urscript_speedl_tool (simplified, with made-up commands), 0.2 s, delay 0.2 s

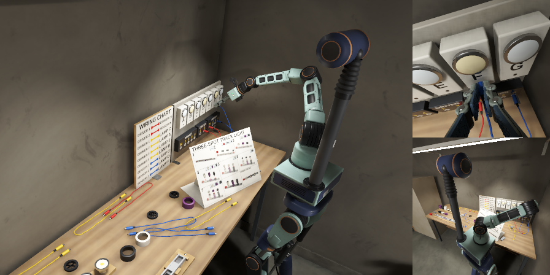R 156 785 1898, -63 70 34, 47 1 88, 10. Base. Camera 1036, 5 48 88, 99 -10 0

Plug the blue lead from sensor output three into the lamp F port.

speedl(in_tool([0.000, 0.000, 0.000, 0.00, 0.00, 0.00]), a=5)
rq_move(209)
set_base([0.000, 0.000, 0.00])
